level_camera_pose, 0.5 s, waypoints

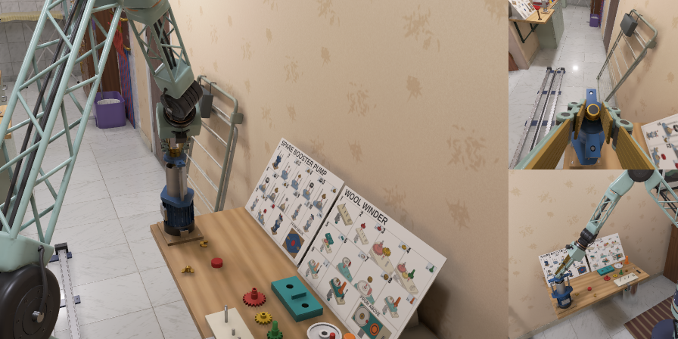R -253 598 1542, -19 69 69, 96 0 27, 33. Base. Camera 913, 0 40 92, 100 0 0
R437649635481569569596500527033 B500500500

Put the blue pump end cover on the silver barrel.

R437653635481569569596500527024
